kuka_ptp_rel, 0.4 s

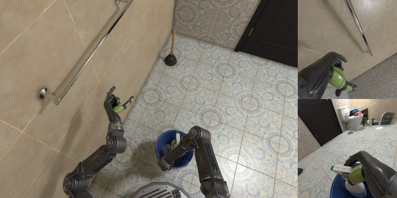R joints 75 21 -140 100 -136 102 57, 413 -293 400, 73 -30 -61, -38 -92 -1, 18, tips 14 30 124, 23 62 125, 5 63 125, -10 43 56, -22 42 51. L joints 72 16 -51 109 5 -73 140, 585 -33 934, 61 -79 0, -79 -61 -1, 57, tips 15 2 124, 15 -96 125, 6 -44 74, -10 -40 66, -21 -39 59. Torso joints 72. Camera 149 1 1668, 44 -16 -88, -37 -93 -2

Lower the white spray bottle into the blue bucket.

R: PTP_REL {A1 -8.49, A2 -3.78, A3 -0.71, A4 -12.82, A5 -2.51, A6 -5.37, A7 -0.41}
R: GRIP(3.2)
L: GRIP(56.3)
